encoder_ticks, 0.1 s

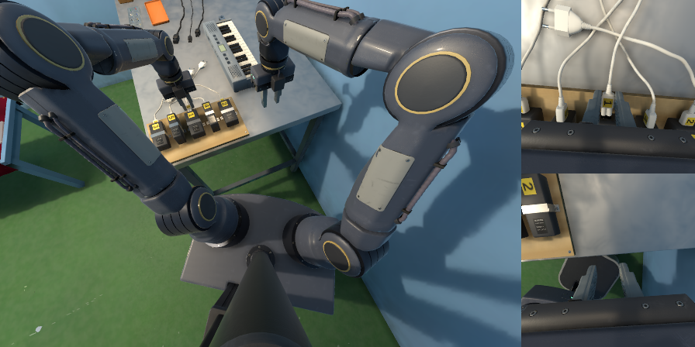R joints -36 41 5 75 -19 78 13, 449 59 133, 0 0 -100, 57 -82 0, 34. L joints 17 23 -1 92 -22 60 27, 457 382 34, 0 0 -100, 57 -82 0, 19. Torso joints 384. Camera 28 12 571, 35 7 -93, 19 -98 0
1635,2513,2110,2902,1833,2939,2191,34,2242,2310,2040,3097,1800,2731,2357,19,384

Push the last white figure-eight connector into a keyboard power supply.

1635,2513,2110,2902,1833,2939,2191,34,2238,2300,2039,3115,1798,2725,2364,0,384
